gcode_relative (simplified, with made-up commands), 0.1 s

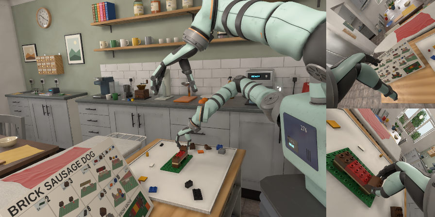R 445 -414 926, 1 -1 -100, 91 -41 1, 25, tips 13 19 104, 19 57 105, 4 57 105. L 484 109 1300, 0 0 -100, -100 0 0, 81, tips 13 10 103, 18 -89 104, 3 -90 105. Base. Camera 494 699 1385, 4 -97 -22, -100 -3 -6

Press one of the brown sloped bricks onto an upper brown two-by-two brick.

T1 G91 G1 X0.0 Y0.3 Z4.3 A-0.1 B-0.2 C0.0 S10.9
T1 M100 (thumb) -1.5 -13.1 4.5
T1 M100 (index) 0.5 6.1 2.2
T1 M100 (middle) 0.1 6.6 2.9
T2 G91 G1 X0.4 Y-0.4 Z-0.1
